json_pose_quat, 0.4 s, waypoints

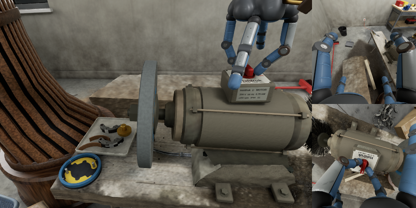R 608 -573 331, 0 0 -100, -63 78 0, 21, tips 0 -21 179, 146 0 157, 0 20 178, -144 0 160. L 642 195 725, 66 -56 -50, -13 -74 66, 195, tips 0 110 179, 110 0 179, 0 -110 179, -110 0 179. Base. Camera 268 -933 511, 23 82 -52, 95 -30 -5
{"right": {"position": [0.608, -0.573, 0.331], "rotation": [0.001, 0.335, -0.942, -0.001], "gripper": 0.021, "thumb": [0.000, -0.021, 0.179], "index": [0.146, 0.000, 0.157], "middle": [0.000, 0.020, 0.178], "ring": [-0.144, 0.000, 0.160]}, "left": {"position": [0.642, 0.195, 0.725], "rotation": [0.354, 0.862, 0.070, 0.355], "gripper": 0.195, "thumb": [0.000, 0.110, 0.179], "index": [0.110, 0.000, 0.179], "middle": [0.000, -0.110, 0.179], "ring": [-0.110, 0.000, 0.179]}, "base": [0.000, 0.000, 0.000]}

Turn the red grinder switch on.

{"right": {"position": [0.608, -0.574, 0.329], "rotation": [0.000, 0.201, -0.980, -0.001], "gripper": 0.022, "index": [0.146, 0.000, 0.158], "middle": [0.000, 0.021, 0.179], "ring": [-0.147, 0.000, 0.157]}}
